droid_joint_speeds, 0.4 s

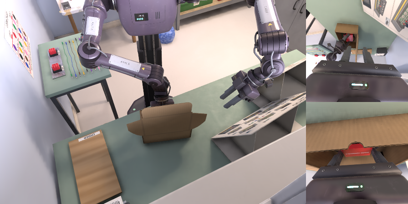R joints 72 12 -103 85 -59 -45 155, 522 19 891, 50 1 -87, -1 100 0, 88. L joints 109 47 -120 69 -61 51 31, 590 259 1108, 0 -59 -81, 100 1 -1, 36. Torso joints 829. Base. Camera 1085 -45 1764, -63 2 -78, 10 99 -6

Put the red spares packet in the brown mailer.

[-0.02, -0.01, -0.01, -0.03, 0.03, 0.00, -0.03, 0.04, 0.00, -0.01, 0.00, -0.01, 0.00, 0.00, 0.00, 0.67, 0.000, 0.000, 0.000, 0.000]
